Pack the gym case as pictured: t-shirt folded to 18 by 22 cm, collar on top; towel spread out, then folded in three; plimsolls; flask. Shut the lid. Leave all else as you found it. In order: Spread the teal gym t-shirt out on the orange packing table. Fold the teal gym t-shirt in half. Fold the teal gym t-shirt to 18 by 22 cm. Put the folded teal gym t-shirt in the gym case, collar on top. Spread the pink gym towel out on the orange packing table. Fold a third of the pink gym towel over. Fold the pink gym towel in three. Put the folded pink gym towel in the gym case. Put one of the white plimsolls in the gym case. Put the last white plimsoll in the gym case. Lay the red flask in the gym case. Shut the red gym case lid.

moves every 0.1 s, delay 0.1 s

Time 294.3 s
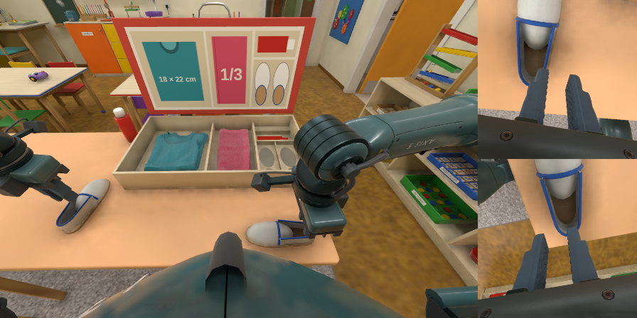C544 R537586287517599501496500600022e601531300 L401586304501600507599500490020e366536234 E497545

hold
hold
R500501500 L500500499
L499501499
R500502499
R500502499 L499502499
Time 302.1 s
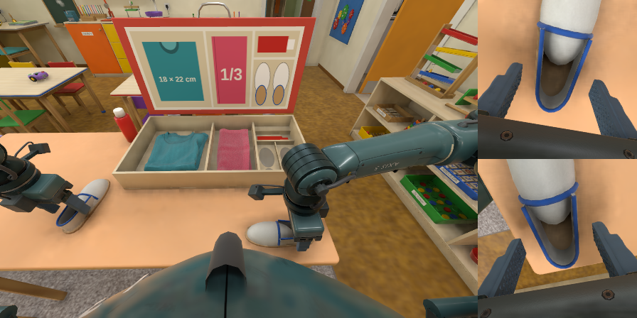C544 R536601290517599499502500600072e601540300 L393601304501600507600500496072e366538231 E497545

R501505500 L500506501
R501506500 L500505501
R501506500 L500505500
R501505500501501500500 L500505500
R501504500 L500505501
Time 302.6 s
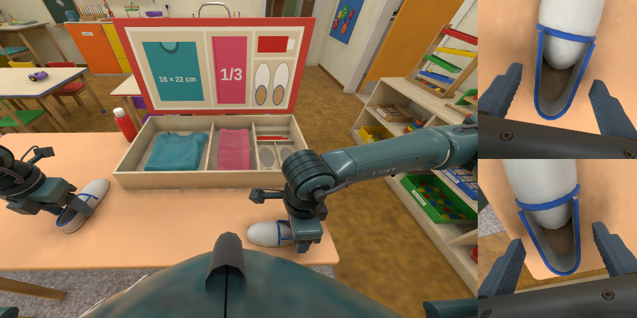C544 R537604290517599499502500600072e602542300 L393604304501600507600500496072e366538231 E497545

R501503500500500500500 L500504501
R500502500
hold
hold
R500500500500500500494 L500500500500500501494
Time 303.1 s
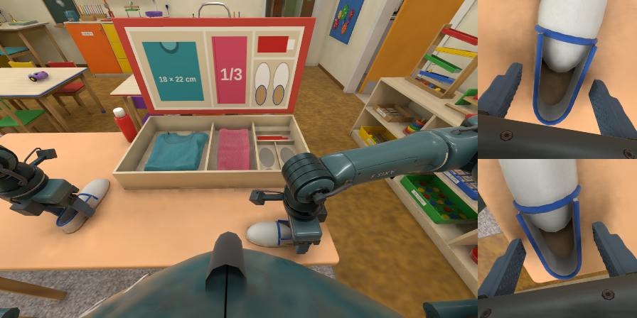C544 R537605290517599500502500600072e602543300 L393605304501600507600500496072e366538232 E497545

hold
R500500500500500500494 L500500500500500500500
L500500500500500500494
R500500500500500500494
L501500500500500500494
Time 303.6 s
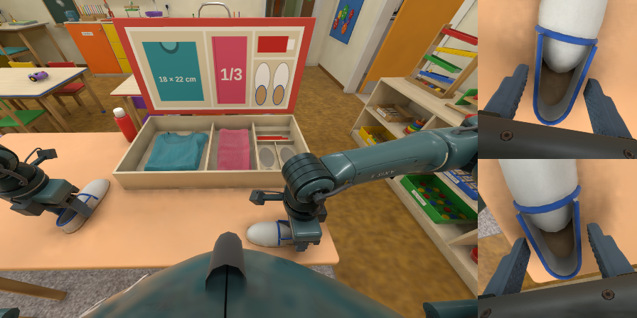C544 R537605290517599500502500600057e602543300 L393605304500600507600500496060e366538232 E497545

R500500500500500500494
L500500500500500500494
R500500500500500500494
L500500500500500500494
R500500500500500500494
